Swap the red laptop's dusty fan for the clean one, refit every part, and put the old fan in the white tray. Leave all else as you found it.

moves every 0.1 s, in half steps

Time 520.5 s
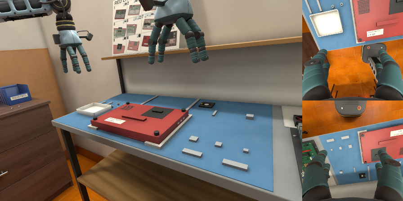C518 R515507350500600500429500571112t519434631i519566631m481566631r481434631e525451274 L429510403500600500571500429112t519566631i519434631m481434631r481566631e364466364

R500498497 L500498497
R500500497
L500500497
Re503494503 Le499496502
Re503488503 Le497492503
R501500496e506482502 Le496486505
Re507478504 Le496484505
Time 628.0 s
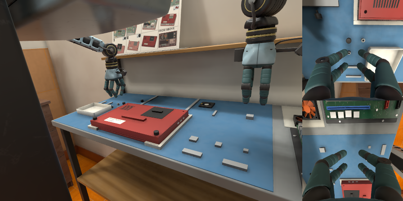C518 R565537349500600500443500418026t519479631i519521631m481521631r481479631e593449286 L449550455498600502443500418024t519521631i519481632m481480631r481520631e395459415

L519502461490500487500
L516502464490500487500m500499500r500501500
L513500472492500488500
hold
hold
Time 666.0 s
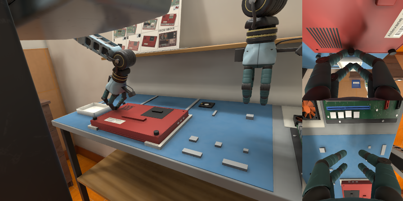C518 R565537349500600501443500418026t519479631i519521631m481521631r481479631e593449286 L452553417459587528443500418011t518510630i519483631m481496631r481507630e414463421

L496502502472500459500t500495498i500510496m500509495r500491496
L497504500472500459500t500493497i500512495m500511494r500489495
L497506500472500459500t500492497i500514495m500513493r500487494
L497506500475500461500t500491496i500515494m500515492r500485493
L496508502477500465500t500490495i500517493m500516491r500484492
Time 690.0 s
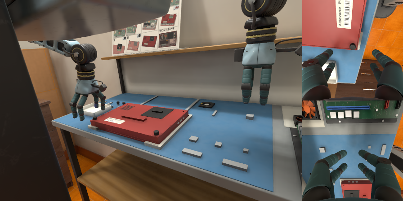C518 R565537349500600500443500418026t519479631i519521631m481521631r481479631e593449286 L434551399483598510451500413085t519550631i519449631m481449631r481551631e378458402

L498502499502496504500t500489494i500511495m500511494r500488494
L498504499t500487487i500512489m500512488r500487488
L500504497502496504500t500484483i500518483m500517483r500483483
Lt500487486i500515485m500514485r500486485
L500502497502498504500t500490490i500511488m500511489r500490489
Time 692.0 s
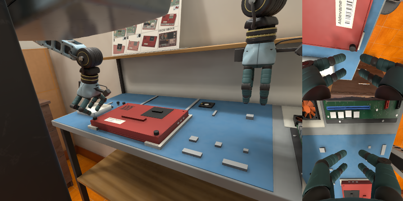C518 R565537349500600500443500418026t519479631i519521631m481521631r481479631e593449286 L434554399474596512458500409026t519521609i519479609m481479609r481521609e384461407

L498500499
L498500499502500501500
hold
hold
hold
L500516497
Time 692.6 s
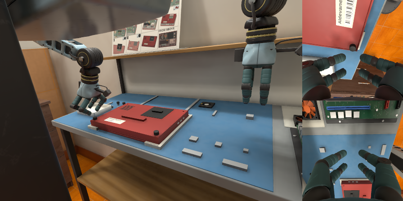C518 R565537349500600500443500418026t519479631i519521631m481521631r481479631e593449286 L434554399473596513458500409026t519521609i519479609m481479609r481521609e385461408

L501530498
L501534498
L501528498
L500518497
hold
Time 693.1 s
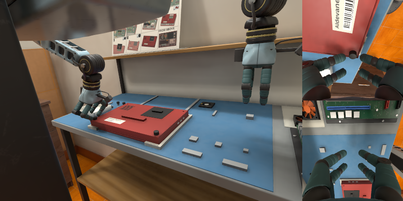C518 R565537350500600500443500418026t519479631i519521631m481521631r481479631e593449286 L434559399473595513458500409026t519521609i519479609m481479609r481521609e388464409

hold
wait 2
Lt500495500i500505500m500505500r500495500
hold
Lt500495500i500505500m500505500r500495500
Lt500495500i500505500m500505500r500495500
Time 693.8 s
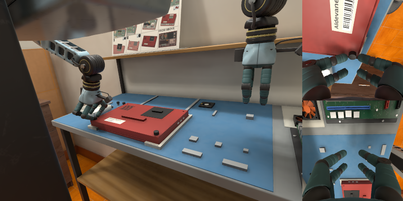C518 R565537349500600500443500418026t519479631i519521631m481521631r481479631e593449286 L434560399473596513458500409016t519516609i519484609m481483609r481516609e388464410

Lt500495500i500505500m500505500r500495500
Lt500495500i500505500m500505500r500495500
Lt500501500i500500499m500505500r500495500
Li500499499m500505500r500495500
Lm500505500r500495500
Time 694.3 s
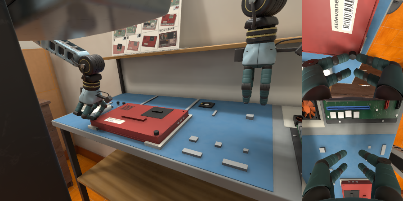C518 R565537349500600501443500418026t519479631i519521631m481521631r481479631e593449286 L434560398473596513458500409012t519514610i519486610m481490609r481510609e388464409

Lm500505500r500495500
Lt500496498i500505497m500504497r500496497
Lt500490493i500515489m500512489r500489489
Lt500486488i500521481m500518480r500483480
Lt500488490i500518485m500517482r500483482
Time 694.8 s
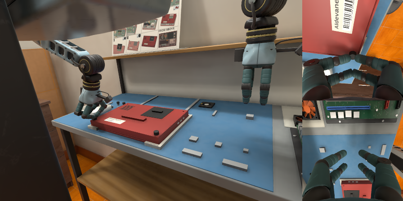C518 R565537349500600501443500418026t519479631i519521631m481521631r481479631e593449286 L434559398473596513458500409006t519511607i519489607m481495607r481505606e388464409

Lt500488491i500518485r500483484
Lm500517484
Lt500487490i500519484m500517483r500483484
Li500519483r500483483
Lt500487489m500518481r500482482
hold
Lt500487490m500517483r500483484
L498498499t500488491i500517485m500516485r500484486
L498496499t500489492i500516487m500515486r500485487
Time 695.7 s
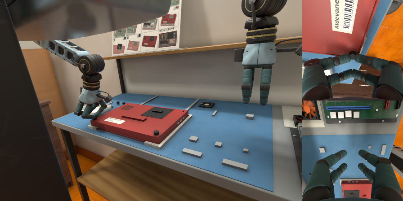C518 R565537349500600500443500418026t519479631i519521631m481521631r481479631e593449286 L434559398473596512458500409006t519511607i519489607m481495607r481504607e388464409

L498494499m500514487r500486487
L498492499t500490493i500515488r500486488
L498492499m500514488r500487488
L498492499
L498494499t500491493m500513488r500487489
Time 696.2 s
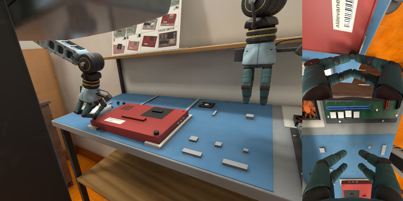C518 R565537349500600501443500418026t519479631i519521631m481521631r481479631e593449286 L434558399473596513458500409005t519511608i519489608m481495607r481505607e387463409

L498494499
Li500514488
hold
hold
L511494506
L526490516500498500500
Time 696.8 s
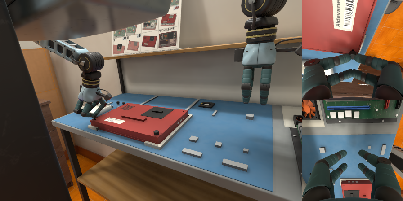C518 R565537349500600500443500418026t519479631i519521631m481521631r481479631e593449286 L434557399473596513458500409005t519511608i519489608m481495607r481505607e387463409

L549486538500494500500
L567488557500492500500
L573490578500490500500
L571494594500488500500
L562496605501488498500
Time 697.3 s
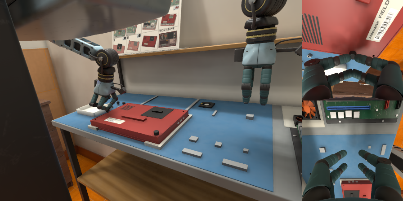C518 R565537349500600500443500418026t519479631i519521631m481521631r481479631e593449286 L445556409472595511462500408005t519511608i519489608m481495607r481505607e396464415

L548496612501486498500
L526496617501486498500
L502496621501486498500
L479498614501490498500
L465500600501492498500
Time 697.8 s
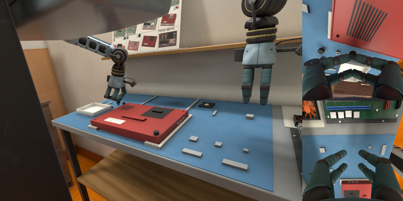C518 R565537349500600501443500418026t519479631i519521631m481521631r481479631e593449286 L452555432471595508471499404005t519511608i519489608m481495607r481505607e402463418

L464506576
L470510553
L480508528
L490504512
hold
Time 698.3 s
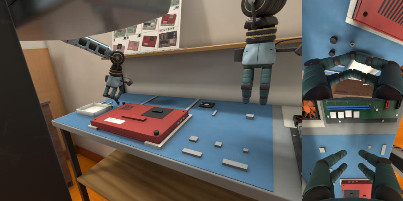C518 R565537349500600501443500418026t519479631i519521631m481521631r481479631e593449286 L446557446472596507474500403005t519511608i519489608m481495607r481505607e401463417

hold
hold
L503512497
L507522495
L507528495
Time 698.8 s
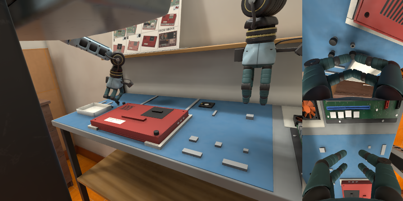C518 R565537349500600500443500418026t519479631i519521631m481521631r481479631e593449286 L446559446471596508474500403005t519511608i519489608m481495607r481505607e402464417

L505526497
L503520497
L498516499
hold
hold
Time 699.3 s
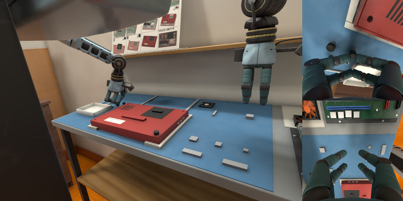C518 R565537349500600501443500418026t519479631i519521631m481521631r481479631e593449286 L447563446471596508474500403005t519511608i519489608m481495607r481505607e404466418

hold
hold
L500502497
L500504497
L500506497
L498506499
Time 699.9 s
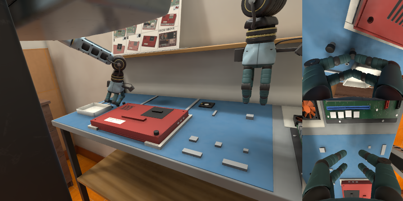C518 R565537349500600500443500418026t519479631i519521631m481521631r481479631e593449286 L447563446472596508474500403005t519511608i519489608m481495607r481505607e404466418

hold
hold
hold
Lt500493496i500511492m500510492r500490493
Lt500498499i500504498m500504498r500497498
Lt500501500i500499500m500499500r500501500
